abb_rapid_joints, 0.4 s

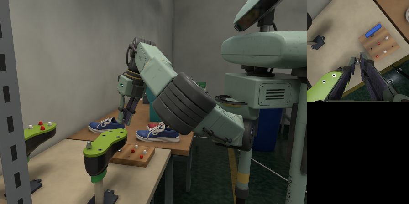R joints -51 111 55 126 67 96 -24, 574 -128 193, 27 -10 -96, -83 -52 -18, 12. Torso joints 577. Camera 568 680 420, -12 -97 -21, -99 12 0
MoveAbsJ [-51.3,110.8,54.5,125.7,67.1,96.0,-24.1], vmax, fine, tool0;
g_MoveTo 12.1;
Set_torso [576.8];

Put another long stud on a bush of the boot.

MoveAbsJ [-63.1,112.3,50.8,119.9,65.0,100.9,-24.2], vmax, fine, tool0;
g_MoveTo 2.5;
